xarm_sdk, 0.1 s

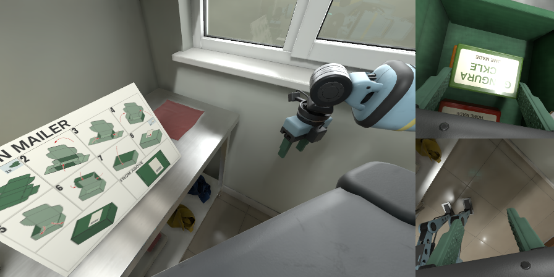R 346 -386 1024, 0 1 -100, 0 -100 -1, 60. L 164 662 947, 28 -38 -88, -81 -59 0, 87. Base. Head -22 45. Camera 146 -31 1393, 65 -27 -71, -38 -93 0
right.set_servo_cartesian([346.0, -385.8, 1023.6, -179.2, 0.1, -0.1])
right.set_gripper_position(464)
left.set_servo_cartesian([164.1, 662.4, 946.5, -179.9, -27.9, -54.2])
left.set_gripper_position(675)
base.move(0.0, 0.0, 0.0)
head.move(-22.1, 45.1)

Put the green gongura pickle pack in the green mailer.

right.set_servo_cartesian([346.0, -385.7, 1023.5, -179.2, 0.1, -0.1])
left.set_servo_cartesian([164.1, 662.4, 946.6, -179.9, -27.9, -54.1])
left.set_gripper_position(783)
base.move(0.0, 0.1, 0.0)
